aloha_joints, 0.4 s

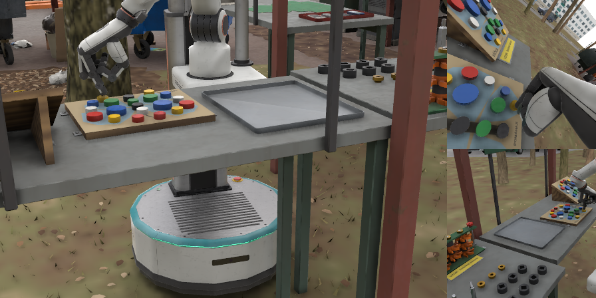R joints 32 17 100 -60 62 73, 513 -415 50, 2 -1 -100, -13 -99 1, 0, tips 30 62 114, 25 63 175, 9 62 106, -14 57 94, -31 55 85. Torso joints 397. Camera 2175 -515 483, -90 24 -35, 26 97 -1
[0.558, 0.304, 1.744, -1.044, 1.085, 1.269, 0.00, 0.030, 0.062, 0.114, 0.025, 0.063, 0.175, 0.009, 0.062, 0.106, -0.014, 0.057, 0.094, -0.031, 0.055, 0.085, 0.397]

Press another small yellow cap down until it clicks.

[0.500, 0.352, 1.633, -1.046, 1.196, 1.219, 0.00, 0.030, 0.063, 0.115, 0.024, 0.069, 0.177, 0.009, 0.062, 0.106, -0.014, 0.057, 0.094, -0.031, 0.055, 0.085, 0.397]
